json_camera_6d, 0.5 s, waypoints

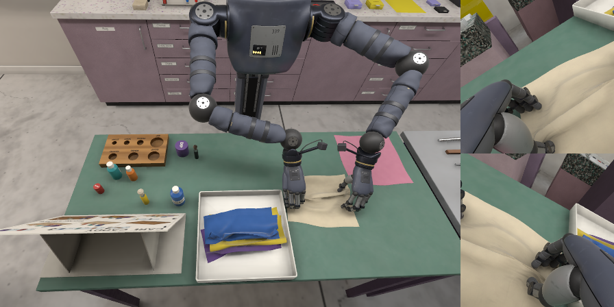R 249 154 903, 17 62 77, -1 78 -62, 23, tips 17 40 122, 20 72 126, 4 84 125, -12 90 122, -28 93 108. L 415 160 902, -22 60 77, 2 -78 62, 54, tips 16 -16 126, 20 -82 127, 4 -88 125, -12 -92 122, -28 -93 108. Base. Camera 826, 3 -59 -80
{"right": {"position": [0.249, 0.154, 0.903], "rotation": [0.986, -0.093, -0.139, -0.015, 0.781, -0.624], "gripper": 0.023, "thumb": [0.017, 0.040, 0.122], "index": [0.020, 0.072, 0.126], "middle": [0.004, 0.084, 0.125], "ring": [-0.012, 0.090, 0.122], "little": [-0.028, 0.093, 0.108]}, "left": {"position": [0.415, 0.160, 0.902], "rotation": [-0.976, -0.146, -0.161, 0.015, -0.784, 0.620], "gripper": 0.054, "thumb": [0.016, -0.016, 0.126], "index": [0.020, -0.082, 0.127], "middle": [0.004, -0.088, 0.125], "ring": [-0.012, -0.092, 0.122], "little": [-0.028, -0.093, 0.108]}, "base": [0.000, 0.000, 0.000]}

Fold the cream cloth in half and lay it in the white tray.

{"right": {"position": [0.249, 0.157, 0.904], "rotation": [0.987, -0.092, -0.134, -0.013, 0.776, -0.631], "gripper": 0.044, "thumb": [0.015, 0.015, 0.124], "index": [0.021, 0.078, 0.125], "middle": [0.004, 0.078, 0.125], "ring": [-0.013, 0.078, 0.122], "little": [-0.028, 0.082, 0.109]}, "left": {"position": [0.415, 0.165, 0.905], "rotation": [-0.975, -0.150, -0.162, 0.015, -0.774, 0.633], "gripper": 0.036, "thumb": [0.016, -0.019, 0.124], "index": [0.021, -0.078, 0.125], "middle": [0.004, -0.079, 0.125], "ring": [-0.012, -0.082, 0.122], "little": [-0.028, -0.084, 0.109]}, "base": [0.000, 0.000, 0.000]}
